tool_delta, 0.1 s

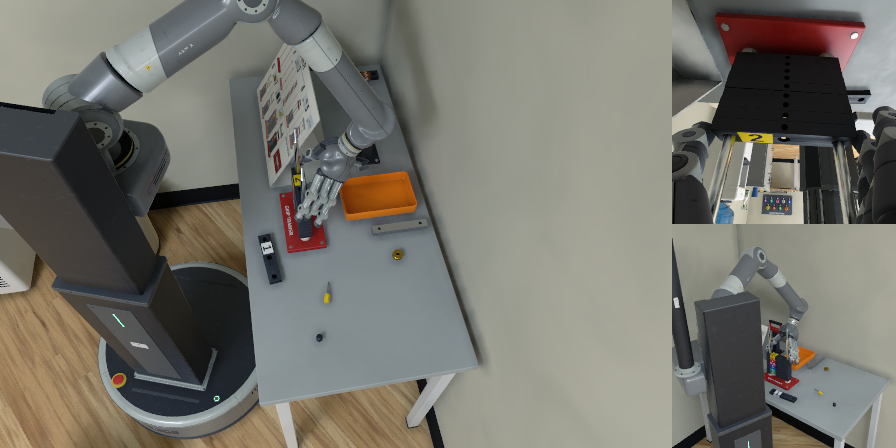R -54 1081 819, -60 79 -10, 18 1 -98, 149, tips 0 -87 177, 30 100 175, 0 85 179, -30 99 175. Base. Camera 1981, 2 84 55, 100 -3 0

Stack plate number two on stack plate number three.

R500500500500500500503t500495500i500505496m500503501r500506496 B500500500
